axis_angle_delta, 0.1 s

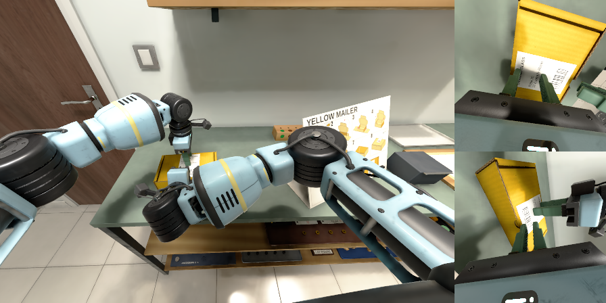R 522 84 95, 87 -1 -50, 50 -4 87, 12. L 622 89 78, 1 0 -100, -100 2 -1, 40. Base. Head -7 42. Camera 192 -10 485, 74 -9 -67, -12 -99 0

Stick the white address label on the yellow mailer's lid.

right position: -1.0 -2.8 1.2; rotation: 0.12 0.99 -0.10 5.0
left position: -0.3 0.0 0.2; rotation: 0.20 0.98 0.00 0.5; gripper: 4.0
base: 0.0 0.0 0.0
